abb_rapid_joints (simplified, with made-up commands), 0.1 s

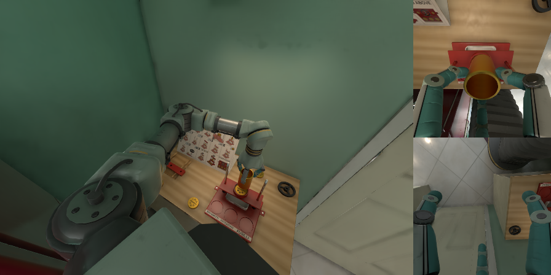R joints 80 59 -65 124 -136 135 126, 399 -288 338, 0 0 -100, 37 93 0, 142, tips 0 -82 147, 71 41 147, -71 41 147. L joints 81 40 -89 107 -132 105 -14, 478 186 220, 1 -1 -100, 68 -74 1, 52, tips 0 35 146, 29 -17 146, -29 -17 146. Torso joints 457. Base. Head 44 39. Camera 88 59 743, 56 53 -64, 69 -72 0
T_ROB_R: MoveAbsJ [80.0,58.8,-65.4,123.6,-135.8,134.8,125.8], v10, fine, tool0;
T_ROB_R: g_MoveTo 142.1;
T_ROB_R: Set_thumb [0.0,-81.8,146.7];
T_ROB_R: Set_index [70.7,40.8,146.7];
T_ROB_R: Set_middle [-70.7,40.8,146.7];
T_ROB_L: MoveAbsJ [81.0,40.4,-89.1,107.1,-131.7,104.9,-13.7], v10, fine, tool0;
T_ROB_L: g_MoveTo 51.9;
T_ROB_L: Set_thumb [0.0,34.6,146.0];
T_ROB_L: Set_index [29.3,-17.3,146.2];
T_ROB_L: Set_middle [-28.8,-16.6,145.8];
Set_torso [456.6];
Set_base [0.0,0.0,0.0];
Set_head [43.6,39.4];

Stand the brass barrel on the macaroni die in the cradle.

T_ROB_R: MoveAbsJ [80.0,58.8,-65.5,123.4,-135.8,134.8,125.8], v10, fine, tool0;
T_ROB_L: MoveAbsJ [79.0,41.2,-89.6,109.2,-132.8,103.7,-12.0], v150, fine, tool0;
T_ROB_L: g_MoveTo 37.5;
T_ROB_L: Set_thumb [0.0,12.9,138.1];
T_ROB_L: Set_index [3.1,-0.5,134.1];
T_ROB_L: Set_middle [-3.1,-1.3,133.1];
